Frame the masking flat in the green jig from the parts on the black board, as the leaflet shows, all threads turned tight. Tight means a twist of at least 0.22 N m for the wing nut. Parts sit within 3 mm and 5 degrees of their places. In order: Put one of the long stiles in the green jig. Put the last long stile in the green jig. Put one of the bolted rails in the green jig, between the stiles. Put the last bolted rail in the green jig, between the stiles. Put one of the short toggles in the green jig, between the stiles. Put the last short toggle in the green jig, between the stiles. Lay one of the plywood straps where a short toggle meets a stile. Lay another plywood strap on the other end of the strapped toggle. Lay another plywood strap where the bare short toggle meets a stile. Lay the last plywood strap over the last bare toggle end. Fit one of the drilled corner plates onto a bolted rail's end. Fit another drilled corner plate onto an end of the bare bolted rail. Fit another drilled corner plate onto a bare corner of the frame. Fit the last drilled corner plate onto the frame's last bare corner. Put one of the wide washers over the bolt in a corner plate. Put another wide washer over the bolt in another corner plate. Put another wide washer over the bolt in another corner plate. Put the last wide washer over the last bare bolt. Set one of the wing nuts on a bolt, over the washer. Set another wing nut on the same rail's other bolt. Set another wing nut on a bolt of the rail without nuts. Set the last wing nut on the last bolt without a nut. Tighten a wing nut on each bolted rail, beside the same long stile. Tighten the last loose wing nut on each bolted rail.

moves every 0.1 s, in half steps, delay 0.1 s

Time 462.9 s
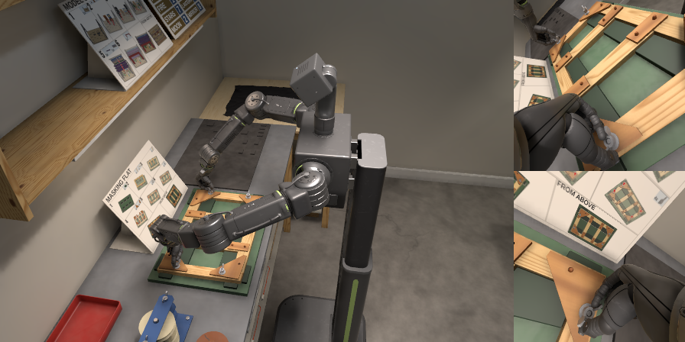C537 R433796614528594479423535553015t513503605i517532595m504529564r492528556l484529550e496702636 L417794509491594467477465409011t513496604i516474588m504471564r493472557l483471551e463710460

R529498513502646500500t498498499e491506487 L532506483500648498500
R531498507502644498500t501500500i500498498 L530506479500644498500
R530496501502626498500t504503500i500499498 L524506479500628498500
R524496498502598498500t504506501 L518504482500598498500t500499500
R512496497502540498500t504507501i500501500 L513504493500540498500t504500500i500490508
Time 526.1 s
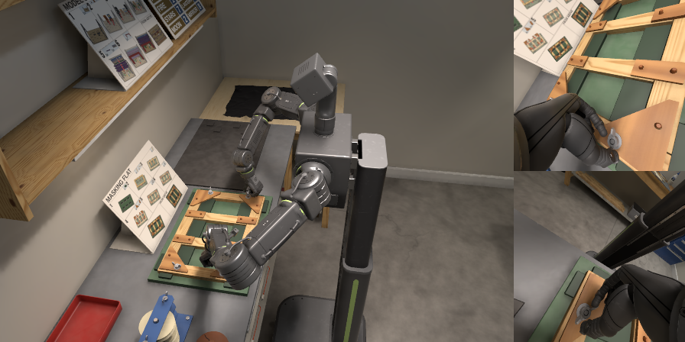C537 R484793600469594514586534462014t512504604i517532594m504529564r492528556l484529550e513705650 L455793498527594478572465440013t513496605i517468594m504471564r493472557l483471551e482710429

R487506487500596502500 L517506512500594502500
R482502486500620500500e517508508 L523502514500620500500
R477500486500636500500t502501501i500501501e521506512 L529500511500636500500
R473500491498642500500t504502501e521508510 L531500507500642500500i500499501
R472500497498646502500t505503501i500501501e527508513 L532500499502646500500
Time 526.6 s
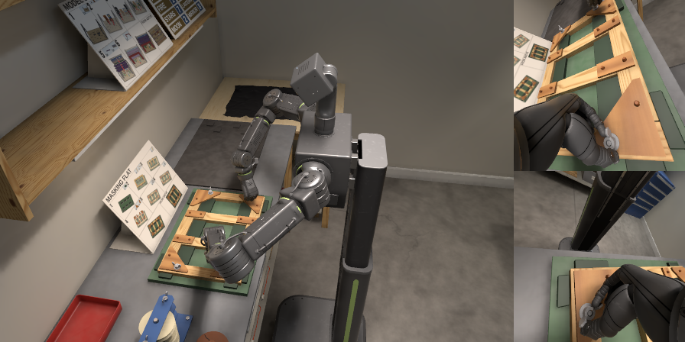C537 R482796598484594531545535418014t511504604i517532594m504529564r492528556l484529550e515707651 L458796500508594466522465409013t513496605i517468594m504471564r493472557l483471551e477707433

R472500503498646502500t504501500 L531500493502646500500
R475500509498646502500 L529500487500646498500
R475500513498646502500 L524500483500646498500
R480500518500646502500t497499499 L522500478500646498500i500501500
R482500522500646502500t496499499i500500499 L518498474500646498500t498499500i500501499e481490526
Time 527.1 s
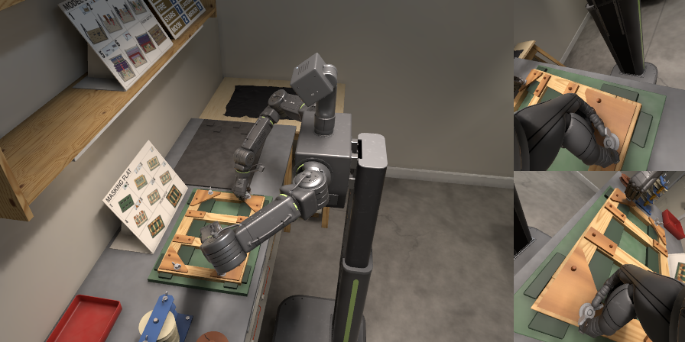C537 R477796598518594530453535419013t514505605i517532594m504529564r492528556l484529550e521710654 L462796499475594476433465434014t513496605i517467594m504471564r493472557l483471551e472704438

R488500525500646502500t494499499 L511498471500646500500t497500500i500502498e481486526
R493498529500646502500t497500499 L505500469500648500500t496501500e489496515
R499498530500646502500t501500500i500501501 L499500470500646500500t496500500i499503497e493500511
R505498532500644502500t503500501i500501502 L493498473500642498500
R509500527500626502500t505500501e508516497 L490498479498626500500
